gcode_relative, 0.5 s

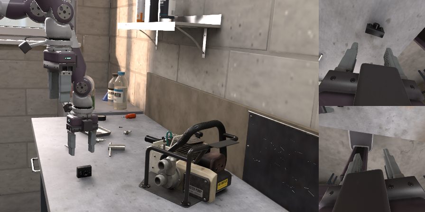R 328 -139 1211, 0 0 -100, 26 -97 0, 50. L 438 44 987, -1 2 -100, -98 -19 1, 62. Base. Camera 139 -1122 1394, 44 88 -20, 90 -44 5

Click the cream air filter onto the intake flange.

T2 G91 G1 X5.7 Y-20.6 Z-10.9 A-0.3 B0.0 C-7.4 S61.6
